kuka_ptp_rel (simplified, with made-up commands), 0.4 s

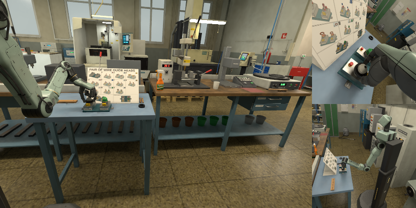R joints -60 15 106 -40 -111 65, 428 361 934, 0 -1 -100, 92 -39 0, 25, tips 7 26 147, 20 87 150, 8 54 76, -13 52 68. Torso joints 686. Base. Camera 221 -726 1320, 56 75 -37, 81 -58 5

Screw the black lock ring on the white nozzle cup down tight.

PTP_REL {A1 0.03, A2 -0.06, A3 0.14, A4 0.01, A5 -0.03, A6 -0.04}
GRIP(29.8)
SET_thumb({thumb_x 1.8, thumb_y -6.7, thumb_z 0.5})
SET_index({index_x -0.9, index_y 6.1, index_z -0.1})
SET_middle({middle_x 0.0, middle_y -0.3, middle_z 1.7})
SET_ring({ring_x 0.0, ring_y -1.0, ring_z 1.5})
